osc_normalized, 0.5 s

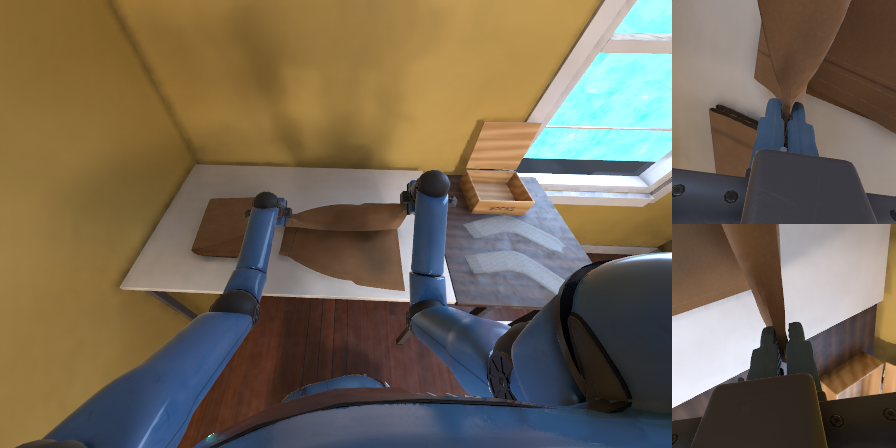R 598 -368 234, 48 -12 -87, 84 -22 50, 10. L 732 51 117, 48 -13 -87, -84 23 -49, 7. Base. Head -12 52. Camera 104 -16 846, 60 -13 -79, -21 -98 0

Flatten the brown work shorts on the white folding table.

[-0.271, 0.075, -0.177, -0.036, -0.120, -0.011, 0.88, -0.088, 0.025, -0.086, -0.028, -0.129, -0.002, 0.85, 0.000, 0.000, 0.000, 0.000, 0.000]
